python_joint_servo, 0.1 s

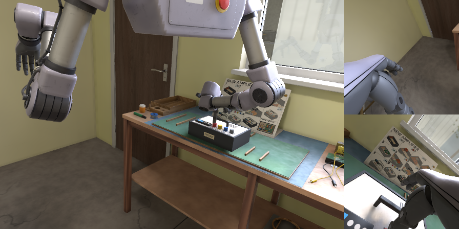R joints -27 16 100 -41 -72 99, 266 -492 136, 6 -27 -96, 20 -94 27, 96, tips 16 -11 123, 26 106 124, 5 107 125, -11 40 66, -27 38 60. L joints 3 19 133 15 -97 13, 440 320 354, 0 0 -100, -100 0 0, 96, tips 15 12 123, 26 -105 124, 5 -106 125, -16 -106 122, -40 -102 103. Torso joints 655. Base. Camera -558 410 536, 77 -55 -32, -56 -83 7
right.servo_j([-0.472, 0.276, 1.744, -0.712, -1.263, 1.724])
right.gripper.move(0.096)
right.move_thumb(0.016, -0.011, 0.123)
right.move_index(0.026, 0.106, 0.124)
right.move_middle(0.005, 0.107, 0.125)
right.move_ring(-0.011, 0.040, 0.066)
right.move_little(-0.027, 0.038, 0.060)
left.servo_j([0.049, 0.328, 2.315, 0.270, -1.691, 0.221])
left.gripper.move(0.096)
left.move_thumb(0.015, 0.012, 0.123)
left.move_index(0.026, -0.105, 0.124)
left.move_middle(0.005, -0.106, 0.125)
left.move_ring(-0.016, -0.106, 0.122)
left.move_little(-0.040, -0.102, 0.103)
torso.move(0.655)
base.move(0.000, 0.000, 0.000)

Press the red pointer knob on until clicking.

right.servo_j([-0.459, 0.260, 1.689, -0.738, -1.226, 1.750])
right.gripper.move(0.093)
right.move_thumb(0.015, -0.012, 0.123)
right.move_middle(0.005, 0.106, 0.125)
right.move_ring(-0.011, 0.040, 0.065)
right.move_little(-0.027, 0.037, 0.059)
left.servo_j([0.046, 0.331, 2.315, 0.273, -1.688, 0.224])
